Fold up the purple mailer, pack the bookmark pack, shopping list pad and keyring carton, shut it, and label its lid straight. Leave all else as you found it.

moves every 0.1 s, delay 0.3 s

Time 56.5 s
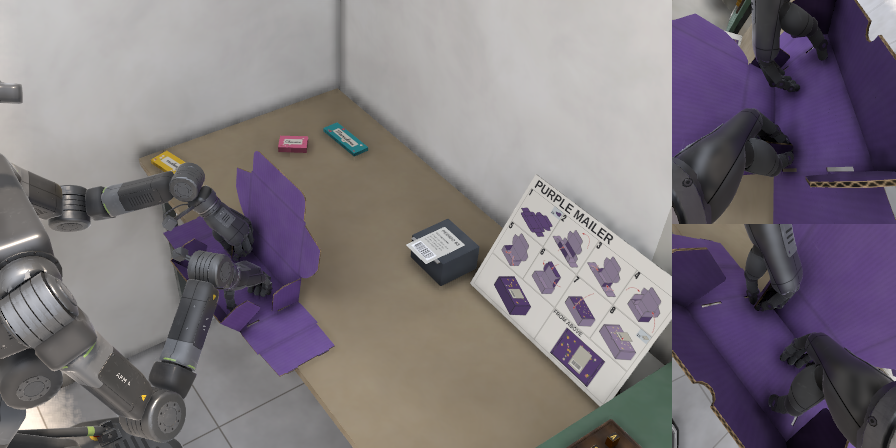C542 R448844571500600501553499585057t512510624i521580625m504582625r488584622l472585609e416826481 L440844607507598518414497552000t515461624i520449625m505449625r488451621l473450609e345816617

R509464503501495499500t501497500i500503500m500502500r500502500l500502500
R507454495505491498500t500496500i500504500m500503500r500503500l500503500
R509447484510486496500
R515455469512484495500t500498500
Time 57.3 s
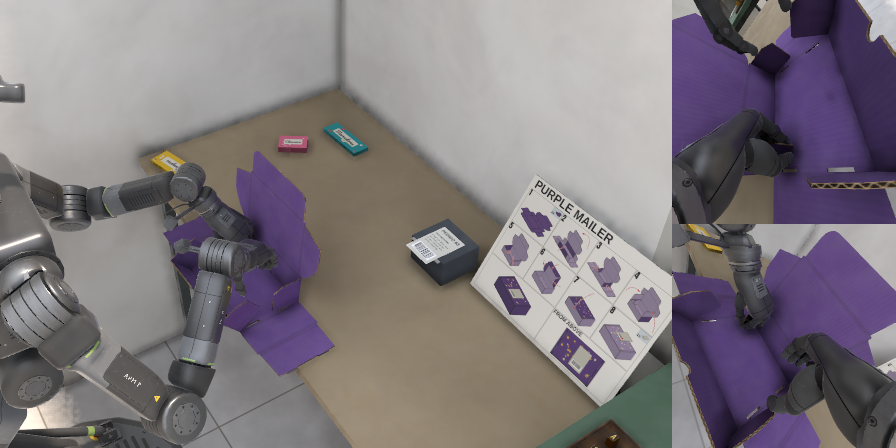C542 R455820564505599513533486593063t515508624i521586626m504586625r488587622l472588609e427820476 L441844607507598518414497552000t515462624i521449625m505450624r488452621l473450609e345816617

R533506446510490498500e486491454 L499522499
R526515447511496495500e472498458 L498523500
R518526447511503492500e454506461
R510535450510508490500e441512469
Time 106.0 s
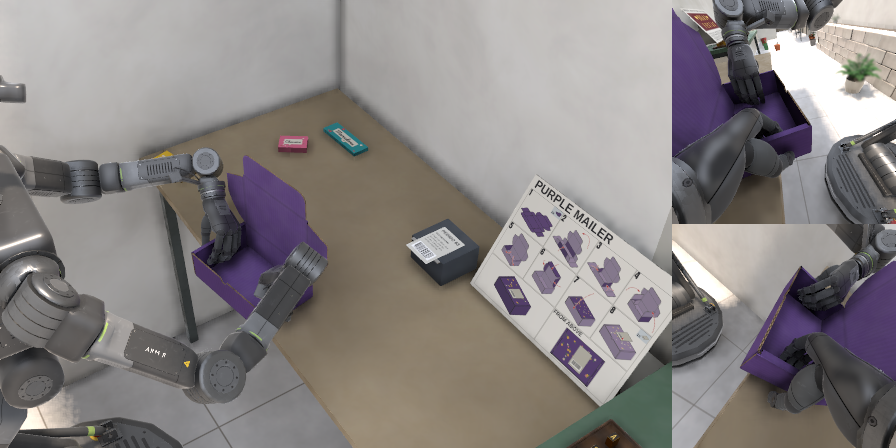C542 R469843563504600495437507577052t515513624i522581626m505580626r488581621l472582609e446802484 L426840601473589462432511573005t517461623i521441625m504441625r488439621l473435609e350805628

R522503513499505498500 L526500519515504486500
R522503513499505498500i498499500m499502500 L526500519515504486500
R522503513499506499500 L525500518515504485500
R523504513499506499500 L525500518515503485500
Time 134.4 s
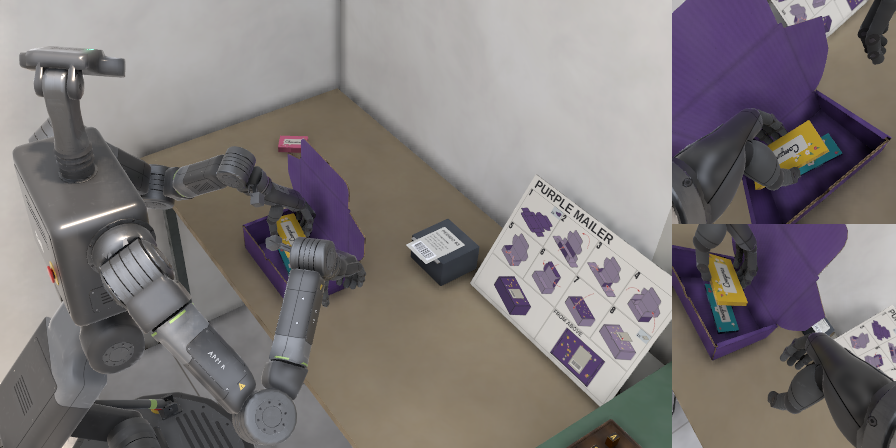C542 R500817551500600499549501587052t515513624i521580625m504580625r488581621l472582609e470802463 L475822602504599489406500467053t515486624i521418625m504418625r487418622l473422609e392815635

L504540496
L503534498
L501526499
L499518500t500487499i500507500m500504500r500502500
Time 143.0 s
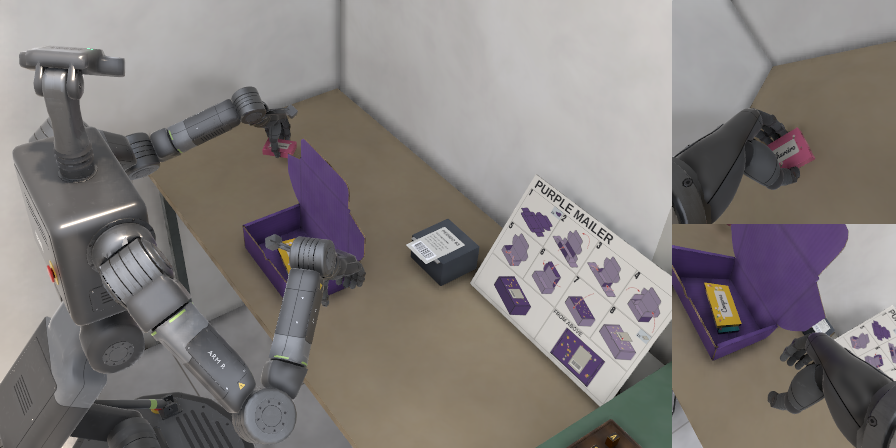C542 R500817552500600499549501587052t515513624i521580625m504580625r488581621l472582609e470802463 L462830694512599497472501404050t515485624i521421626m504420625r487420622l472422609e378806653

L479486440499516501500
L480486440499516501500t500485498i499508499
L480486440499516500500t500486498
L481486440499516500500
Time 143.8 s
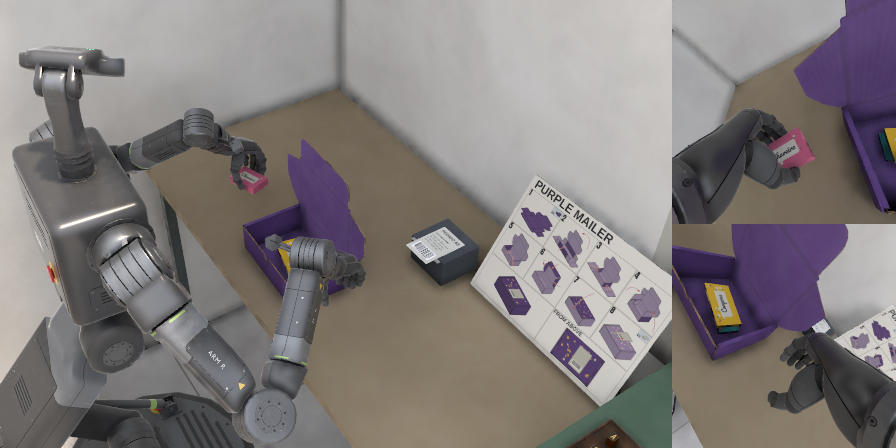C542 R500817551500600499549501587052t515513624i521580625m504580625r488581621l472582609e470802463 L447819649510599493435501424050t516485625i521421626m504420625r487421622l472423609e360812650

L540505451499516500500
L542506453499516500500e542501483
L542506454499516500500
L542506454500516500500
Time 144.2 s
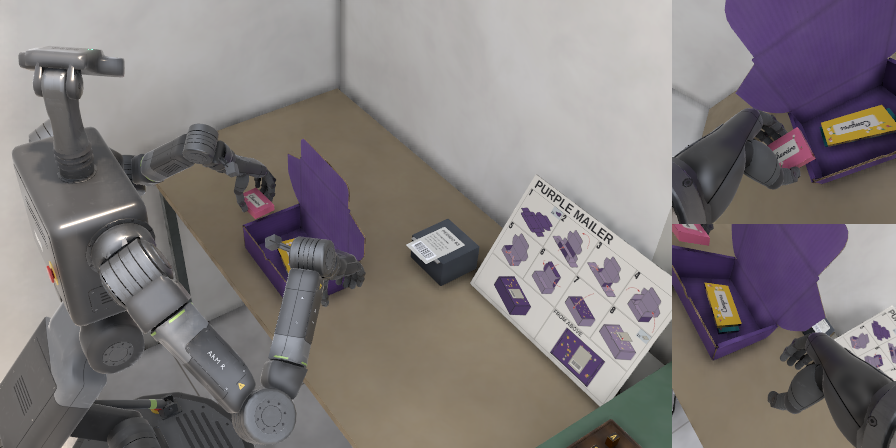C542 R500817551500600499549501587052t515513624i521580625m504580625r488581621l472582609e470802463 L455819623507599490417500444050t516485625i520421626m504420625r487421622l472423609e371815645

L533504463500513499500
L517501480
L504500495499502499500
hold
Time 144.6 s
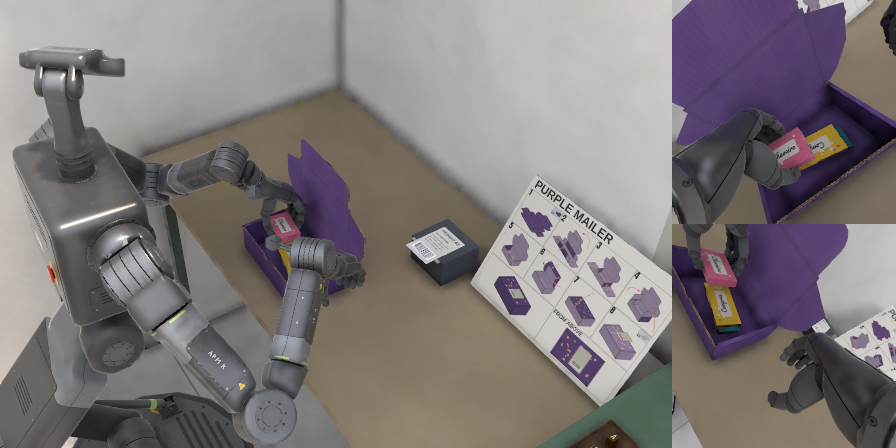C542 R500817551500600499549501587052t515513624i521580625m504580625r488581621l472582609e470802463 L472821605503599489407499464050t516485625i520421626m504420625r487421622l472423609e389815637

hold
hold
hold
hold
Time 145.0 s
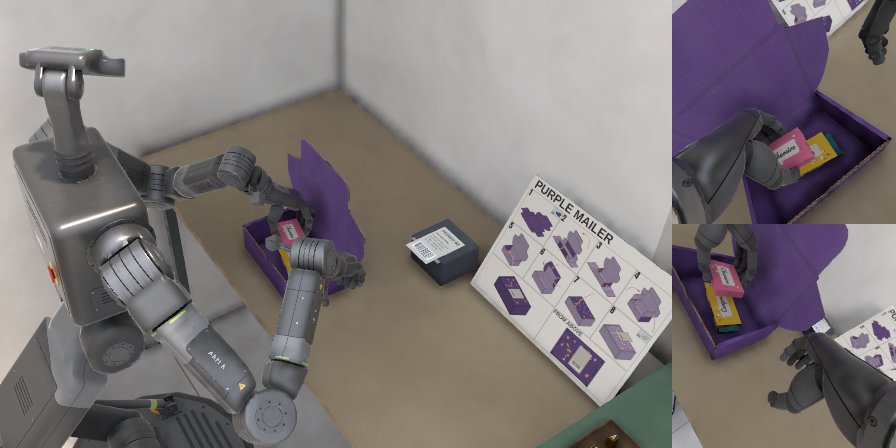C542 R500817551500600499549501587052t515513624i521580625m504580625r488581621l472582609e470802463 L475822602504599489406500467050t516485625i520421626m504420625r487421622l472423609e392815635

L499500502t499485498i501508499r501502500
hold
hold
hold
L503520497
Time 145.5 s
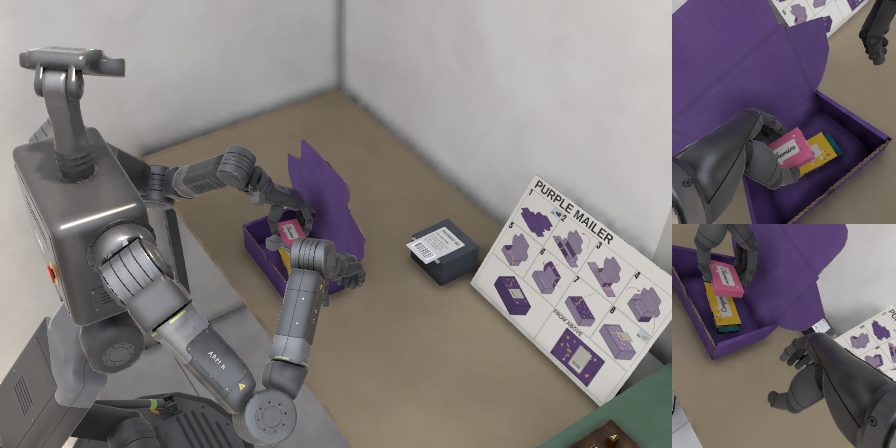C542 R500817551500600499549501587052t515513624i521580625m504580625r488581621l472582609e470802463 L475822602504599488406500467050t516485625i521421626m504420625r487421622l472423609e392815635

L506540494
L504541494
L501527497t499489499i500506500m500503500r500502500
L500512500t500496500i500502500m500501500r500501500
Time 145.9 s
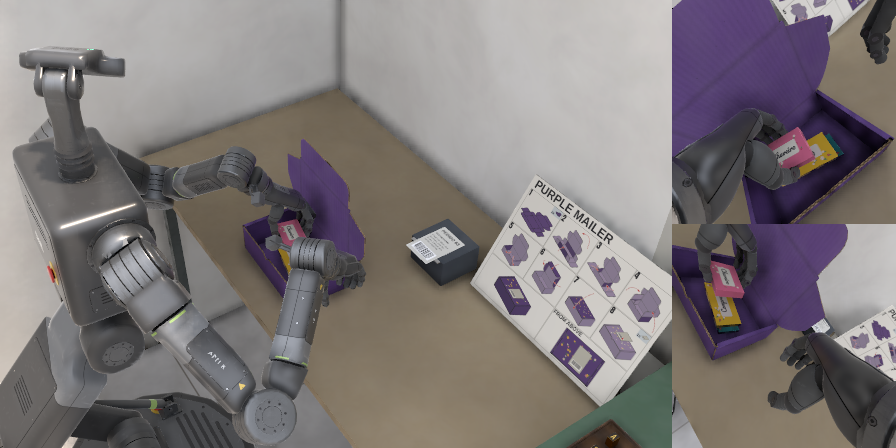C542 R500817551500600499549501587052t515513624i521580625m504580625r488581621l472582609e470802463 L476824602504599488406500467050t515485625i522421625m504420625r488420622l472423609e391815634

L499504501t500501500i500499500m500499500r500499500l500499500
Lt500501500i500499500m500499500r500498500l500498500
Lt500501500i500498500m500498500r500498500l500497500
Lt500502500i500498500m500497500r500497500l500497500
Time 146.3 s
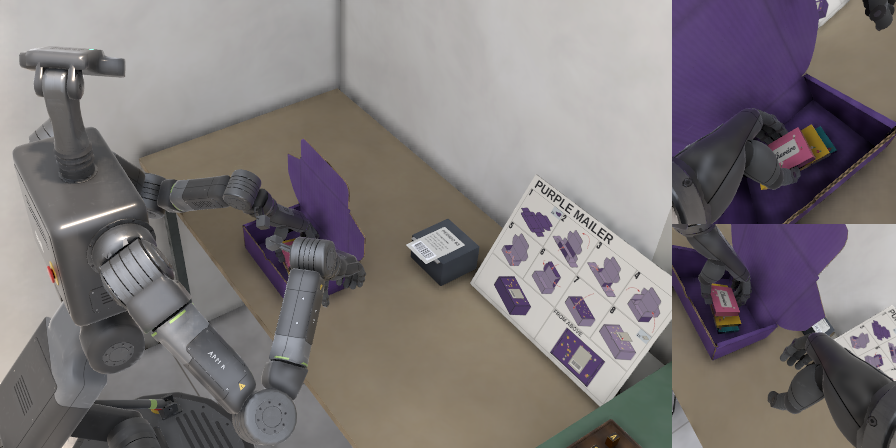C542 R500817551500600499549501587052t515513624i521580625m504580625r488581621l472582609e470802463 L477837600504599488406500467051t515486625i522420626m504420625r488420622l472423609e387819632

Lt500506500i500495500m500494500r500494500l500493500
Li500495500l500491500
Lm500497500
hold
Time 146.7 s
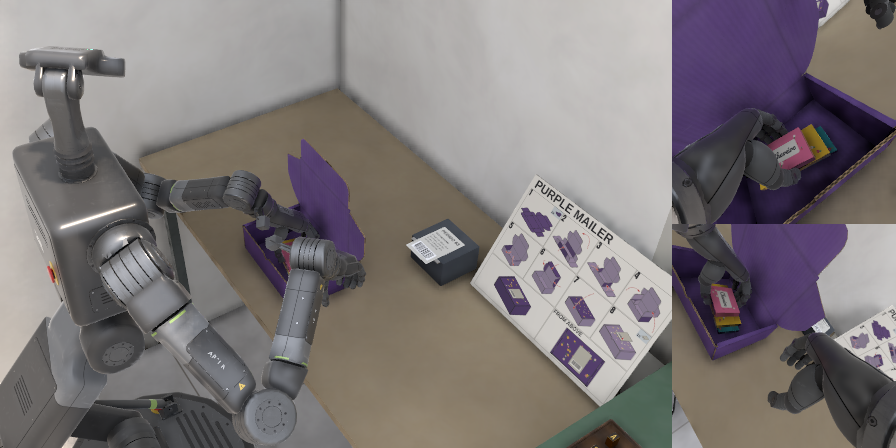C542 R500817551500600499549501587052t515513624i521580625m504580625r488581621l472582609e470802463 L477837600504599488406500467056t515488625i522418626m504418625r488418622l473420609e387819632

Li499500500
hold
hold
R503481513506505504500t500506500i500494500m500495500r500495500l500495500 L498474501t500499500
R508463525512510509500t500510500i500490500m500490500r500490500l500490500 L496449504i500502500m500503500r500502500l500502500e520486509
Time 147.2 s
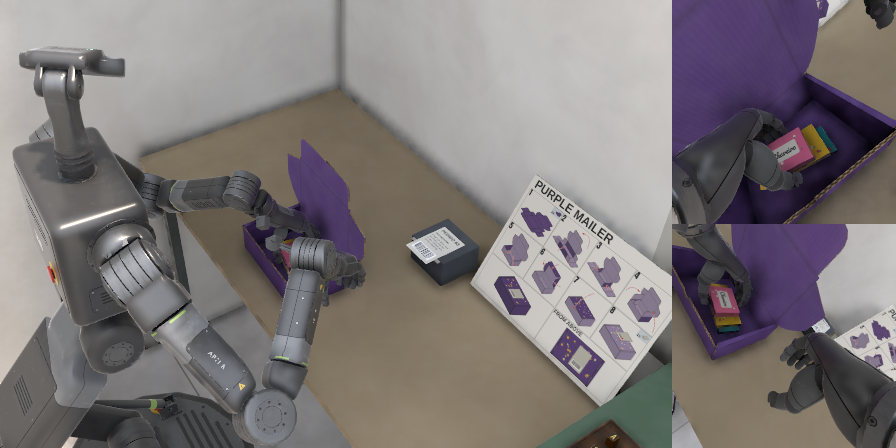C542 R500817551500600499549501587052t515513624i521580625m504580625r488581621l472582609e470802463 L477837600504599488406500467066t515494625i521413626m504413625r488413622l473411609e387819632

R510452532515513512500t500511499i500495500m500497500r500494500l500495500 L490437512497499498500t500493500i500507500m500508500r500508500l500507500e516484515
R510453532515513512500t499500500m500499500r500499500l501500500 L482442521494498496500t500490500i500511500m500512500r500512500l500511500e503487518
R509453532515513511500t500502500i500498500m500497500r500498500l500498500 L475445528492497495500t500490500i500511500m500512500r500512500l500511500e493490520
R508454532515513511500t501513497i500491498m500495499r500497500 L471447530491497494500t500490500i500505500m500505500r500505500l500509500e490490520
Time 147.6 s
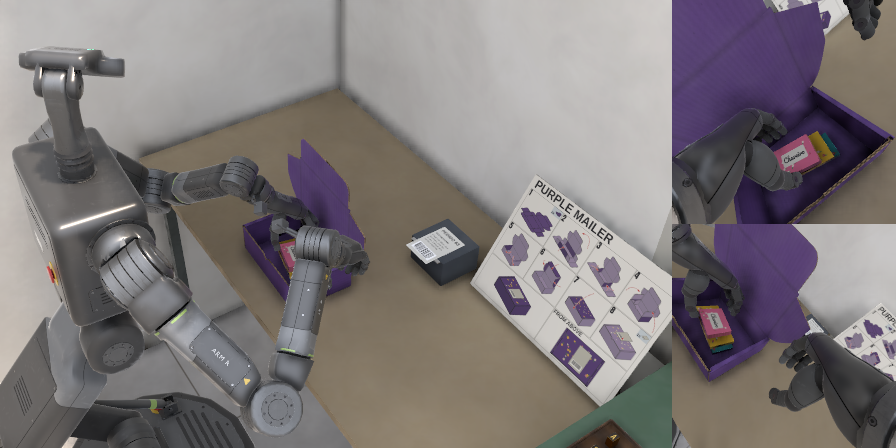C542 R502807558492599510557496582038t515520625i521573625m504573625r488574621l472575610e473802468 L476824601504599488406500467063t515493625i521415626m504415625r488414622l473413609e390817633

R509453532515514512500t500501500i500498500m500499500r500498500l500500499 L470448531491496494500t500492500i500506500m500505500r500505500l500504500e488486526
R509454532515514512500t500504499i500498500m500498500r500499500l500499500 L470448532491496494500t500492498i500507499m500504499l500502500e483473540
R509454531515513511500t499494502i500502501m500499501 L471448532491497495500t500499500i500503500m500502500e474460552
R507457529514512510500t500497501 L472448532490497495500t500493498i500504499m500502499e471459547
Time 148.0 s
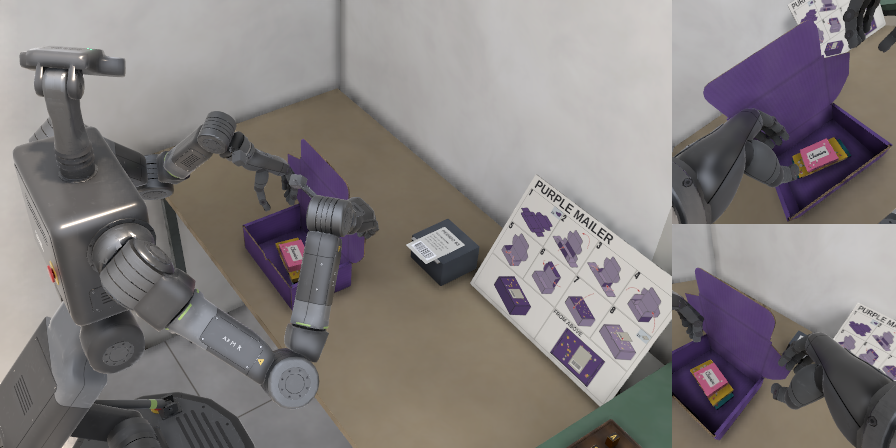C542 R505789572480592533572491569025t516529623i521568624m504570625r488571621l472573609e480801483 L467803611513597478407504463039t515480625i521426626m504427626r488426622l473426609e389812641

R504471519510508507500i500501500 L477448532489496494500t501482496i500509498m500505499e471463537
L487451531489496493500t500501500i500499500m500500501e479473524
L514465527489496493500m500498501
L542482521490496493500
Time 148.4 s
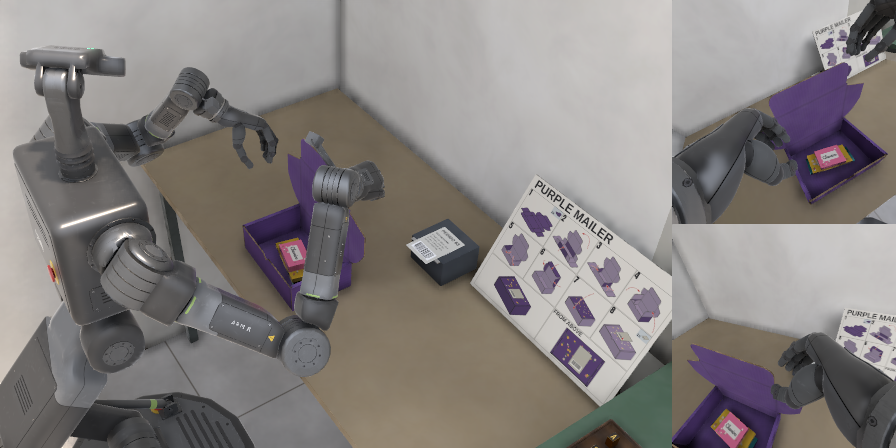C542 R509772584474581552583491555030t515525624i521569625m504570626r488571621l472573609e485797499 L457785622521593468409506458030t515475624i521431625m504430625r488429622l473427609e380799658

L559495516490496494500m500499500
L560500514492496494500
L539501508495497496500
hold
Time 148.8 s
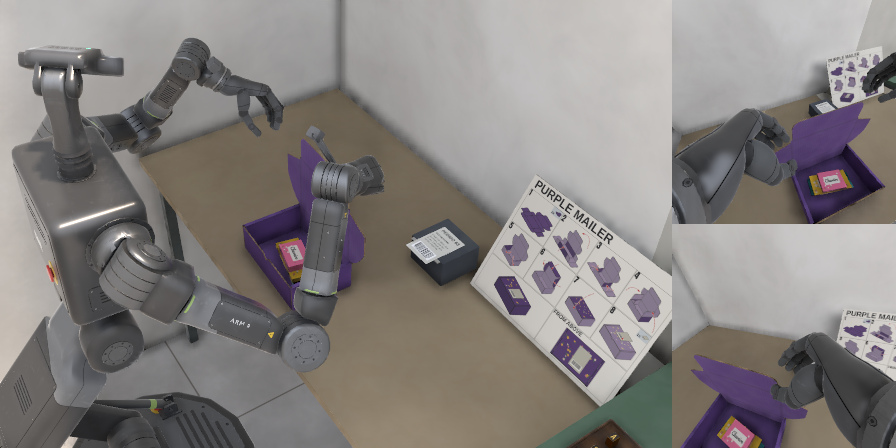C542 R509769586474579556585491552031t515524625i521570625m504570626r488571621l472573610e485797501 L465770634532583455413508451031t515476624i521431625m504430626r488429622l473427609e379792663

hold
hold
hold
hold
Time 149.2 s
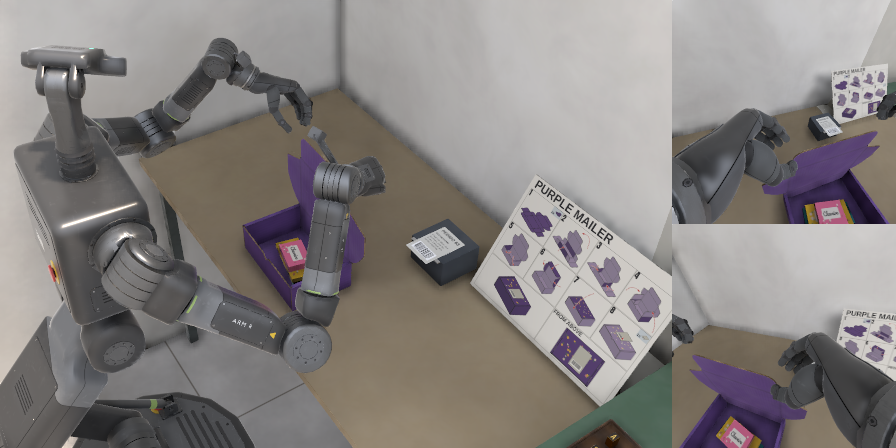C542 R509770586473579556585491552031t515524625i521570625m504570626r488571621l472573610e485797501 L479770637537579451415508448031t515476624i521430625m504430626r488429622l473427609e387793660

hold
L500499499
L500499498
hold
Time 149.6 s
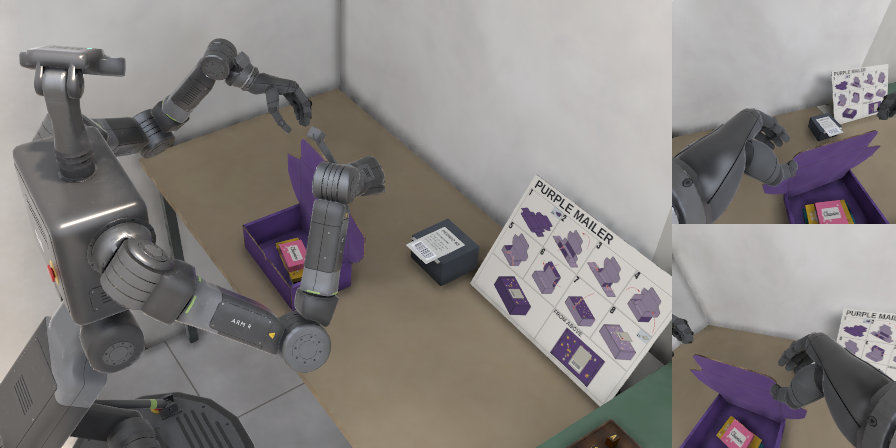C542 R509770586474579556585491552031t515524625i521570625m504570626r488571621l472573610e485797501 L478770637537579451415508448031t515476624i521430625m504430626r488429622l473427609e387793659

hold
hold
R496508506t500501500i500499500m500499500r500496500l500496500 L503509493499501499500t500499500i500501500m500501500r500504500l500504500
R492518513501500501500t501509498i500497499m500497499 L508518486498501499500t500490498i500505499m500503499
R490524516502500502500t500503500i500499500m500497500r500499500l500498500 L510524482498500499500t500499500i500502500m500503500r500502500l500501500
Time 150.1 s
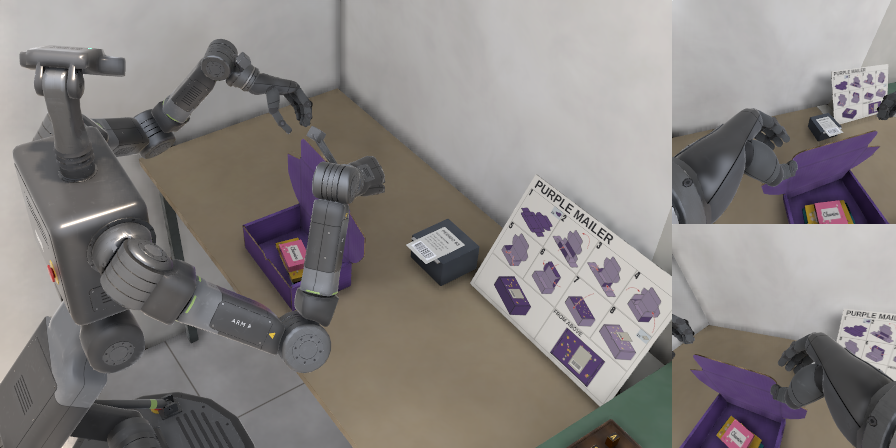C542 R509770586474579556585491552031t515524625i521570625m504570626r488571621l472573610e485797501 L478770637537579451415508448031t515476624i521430625m504430626r488429622l473427609e387793659

R490522515503500502500t500504499i500499500m500498499r500496500l501496500 L510521483498500499500t500497500i500501500m500502500r500504500l500504500
R493513509503500501500t501515496i500492499m500496499r500496500 L505514488498500498500t501486496i500508498m500505498r500504500l499505500
R495505502504500500500t500502500i500497500m500495500r500496500l500495500 L500505494498500496500t500498501i500504500m500504500r500505500
R497500497505500499500t499499502i500497501r500495500l500494500 L497500498498500495500t499501502m500504501r500506500l500506500
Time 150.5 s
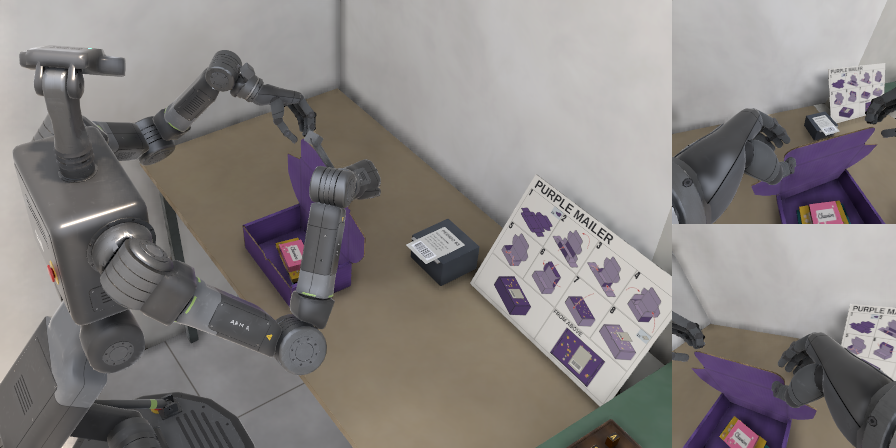C542 R507776590472578557585492552023t516529624i521568625m504567625r488567621l472569610e482801502 L481776633538577449415508449023t515471623i521434625m504432625r488433622l473430609e387797656

R497499497505500499500t499496503i500498501m500496501r500495500l500494500 L496499499499500495500t499504502i500500501m500503501r500506500l500506500
R498499497505500499500t500501501i500496500m500495500r500495500l500494500 L497499499499501495500t500498501i500503501m500505500r500506500l500506500
R498499498505500499500t500505500i500494500m500495500r500495500l500494500 L497499499498501495500t500495500i500504500m500505500r500506500l500506500
R498500498505499499500t500506500i500495500m500495500r500495500l500494500 L497500499498500496500t500495500i500505500m500505500r500506500l500506500
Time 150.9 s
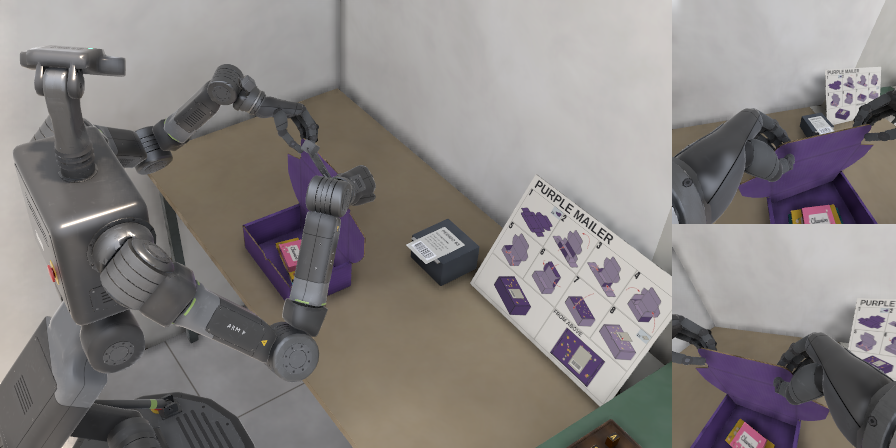C542 R505780592472575560585491552013t516535623i521563625m504563625r488563621l472564610e478806501 L483780630541574447415510448014t515466623i521438624m504436625r488438622l472435610e385802654

R496500497506499498500t500506500i500495500m500495500r500495500 L496500498498501494500t500494500i500506500m500505500l500505500
R492502494515497495500t500506500i500494500m500495500r500495500 L491501496498503484500t500495500m500505500
R487503491524495490500t500505500i500494500m500495500 L486503493497505474500t500495500i500506500m500505500
R485505489529493487500t501516494i499492497m501496498r500497500l500498500 L483505492498507469500t501491497i500505498m500502499r500502499l500502500
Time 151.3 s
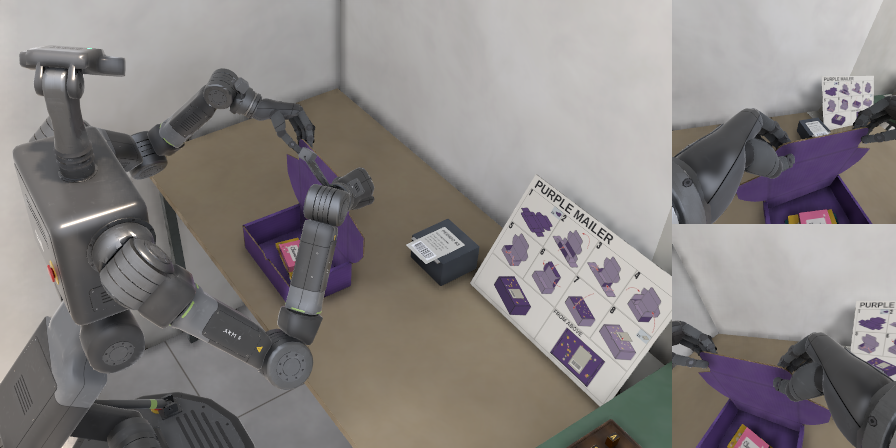C542 R504779592472570566585485551006t515537625i521558626m504557625r488556622l472555610e475808499 L482780629546570445415515449008t515464625i521441625m504442626r488446622l472444610e382805652

R486506490529492485500t504532483i499483491m501493495 L484506493499508467500t503475489i499514494m500505497
R490506492525492486500t506542472i498476486m501490493e464518481 L489506495501507471500t505462477i498522488m501509494
R494506494521493487500t505539475 L492506497502506475500t505462476i498526486m501510494e476509489
R496505495519494487500i496472485m500488494r500498500l500499500 L494506499502506477500t504463477i498528486m501511495r500502500l500501500e491515478
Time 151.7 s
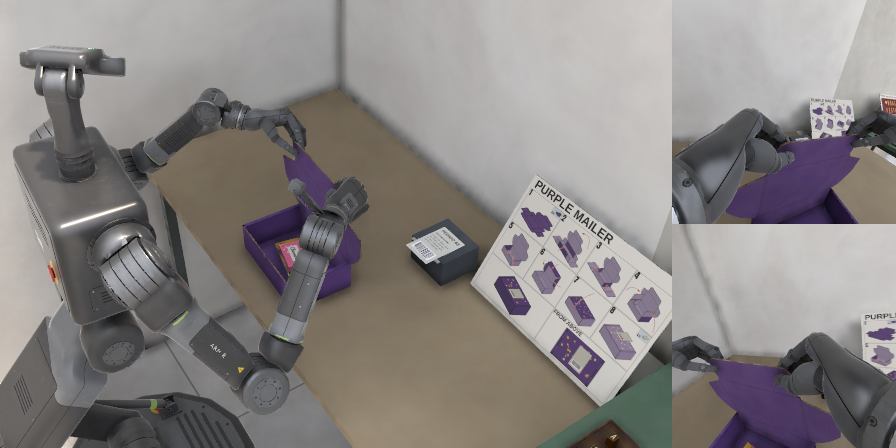C542 R501780590475556579580466550000t515540626i521555627m504553626r488551622l472553610e462819491 L479780627558556441419534453000t515461625i521445626m504447626r488449622l472447610e368815646

R496507495518494486500t503536477i497471485e476513512 L495507499504507478500t503464478i497529485m500511495e505523463
R496508494517493483500i497470485m502490495e474514527 L494508498507507477500m500510495
R495510494517492481500e479511531 L493510498509508476500t502465478i498530484
R495512494519491478500t501535478i498469484m503491496e491505523 L493512498510509473500
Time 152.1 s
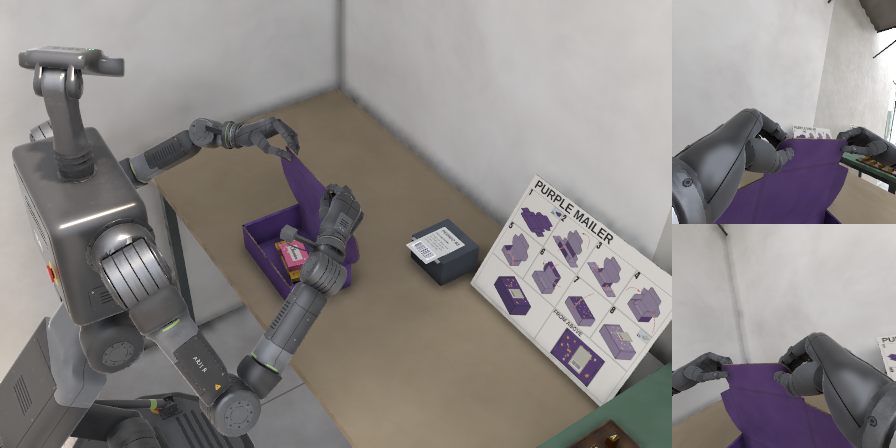C542 R497782587474531591563434540000t518545623i522558626m503552624r488549622l472551610e450825485 L474782625569530434435566462000t518456623i521443626m505448624r488451621l472449610e358820639

R495514495521490476500e504500515 L494514498511509470500t500466479i498532483e527506478
R496516495520491475500t498534479i497467483m499491496e515496510 L495516499513509469500e524499495
R498517496519492474500e518494514 L496518500515508470500t499468480e526495503
R499518497518494472500e520492519 L497519500517506471500e529493504
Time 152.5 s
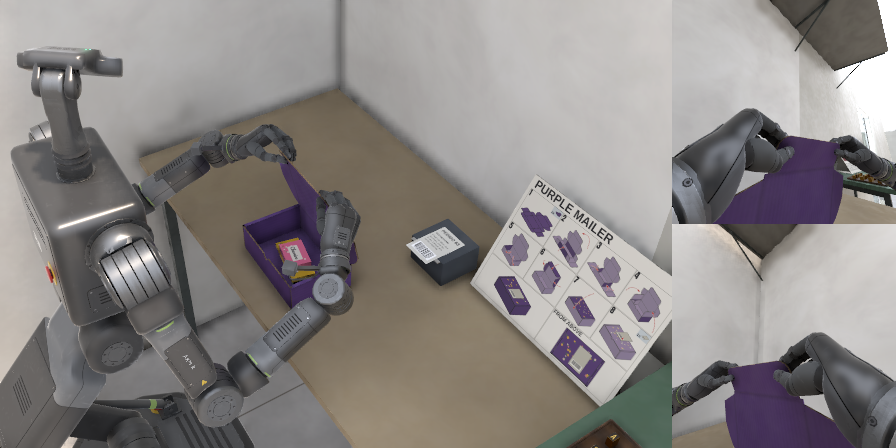C542 R493784585470515594539412526000t520546623i522560627m506551624r488548622l472551610e442829495 L471785623569515429458588477000t520455623i521441627m505449624r488452621l472449610e366828622

R500517498517496470500 L498518501518504472500e529491506
R501517498515497470500t498535478i497469484m502489495r501495497 L498518501519503473500t499468480m500512494r501506497e528488511
R502517499514498469500 L499518501520502473500e525485518
R503516500513499468500e530483508 L501518502522501474500e518482528
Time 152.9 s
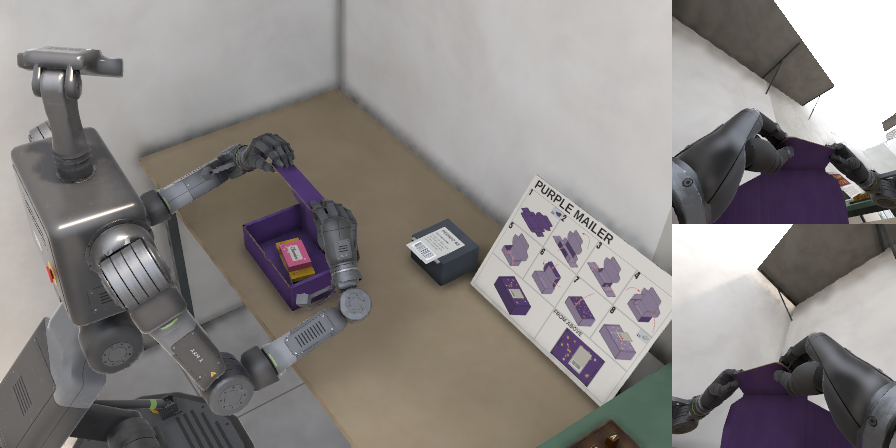C542 R491790584464501593503400502000t519546623i521558627m503552625r488548622l472551610e448827501 L469790622566501425497600499000t519454622i521442627m505447625r488451621l472449610e376827621

R504516501511500468500i497471484r501493497e534481497 L503518503522500475500e513481532
R505516501510501468500e532480496 L504518504523499476500t498467480r502507496e514482526
R507515502509502469500e525482502 L505517504524497477500e515483518
R508514503508503468500t498537477i497472485r502495497e521483505 L506517505525497478500e513484515
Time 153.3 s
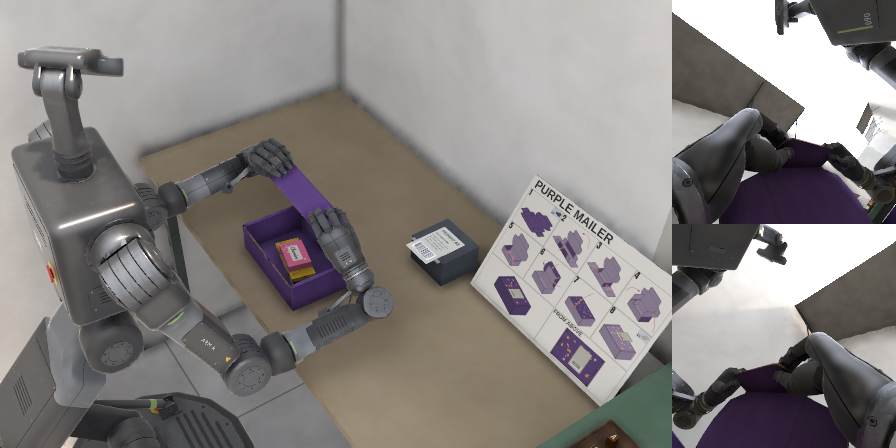C542 R491795584463496593461410481000t519545623i522557626m506553625r487549622l472551610e457822508 L469796622565497424535590526000t518455623i521443626m505447625r487451622l472449610e385822627

R508512503506503471500 L506515505522497481500
R506509502503501481500 L504512504515499489500
R502504500498500497500t498538477i497474486r502491496 L501507502504500501500i498529484
R497497497491499518500 L497500499489501517500
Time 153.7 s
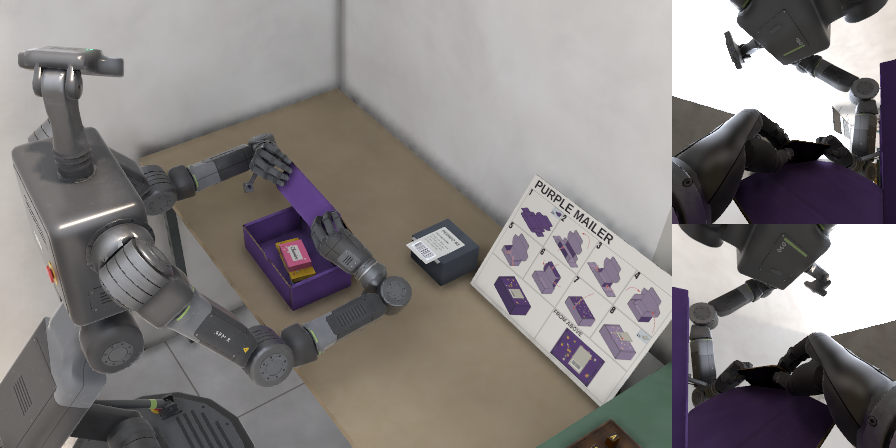C542 R494801585466497594426440471000t518543624i522556626m506553625r487549622l472551610e467815508 L471801623568497427560560553000t517456623i521444626m505446625r488450622l472449610e391815635

R495493495486499531500t497525488i498484493m499493497r501495498 L494496498479501527500t499477489i499518492m500507497r501505498
R495491495488499530500t499505498i499497499m500499499r500499499 L494494498480500525500t500496499i500503499m500501500r500501500
R497491497491500523500t500499500i500501500m500501500r500500499l500501500 L496494499484499519500t500501500i500499500m500499500r500500499l500499500
R498491498493500519500i501502500m501501500r500501499l500502500e488509489 L497493499487499516500t500501500i499499500m500499500r500500499l500498500e484510494
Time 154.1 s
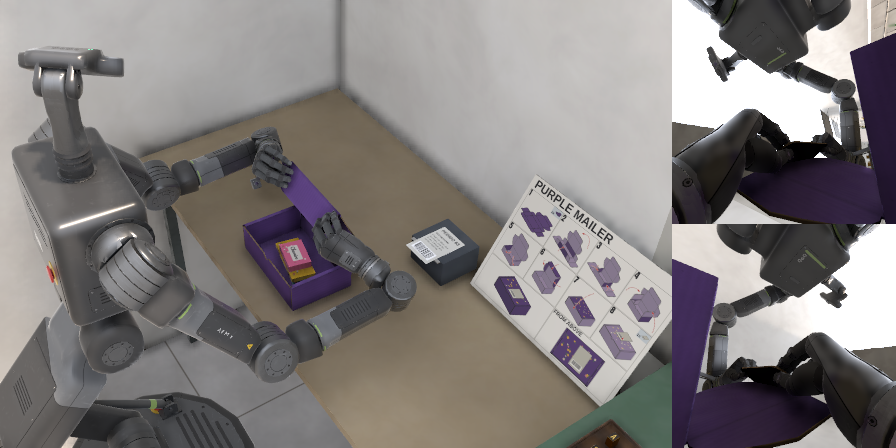C542 R494801586468497595421445472000t518543624i522555626m506553625r487550622l472551610e468815508 L472801624569498428561555557000t516457623i521444626m505446625r488449622l472449610e392815635

R499491497493501517500t500499499i501502500m501502500r500502500l500503500 L497492500487499514500t500502499i499499499m500499499r501499499l500497500e483508495
R499490495494503516500t500499499i500503500m500503500r500503500l500503500 L495491501488498513500t500502499i500498499m500498499r501499499l500497500e483508494
R501490489497506512500t499491500i500507500m500508500r501509500l500509500 L491491506491495509500t499509500i500494499m500493499r500492500l500490500e480509494
R506490479499511504500t498486500i499511499m499512500r501514500l501515500 L485490515497490503500t499514501i500489499m500487500r500485500l500486500
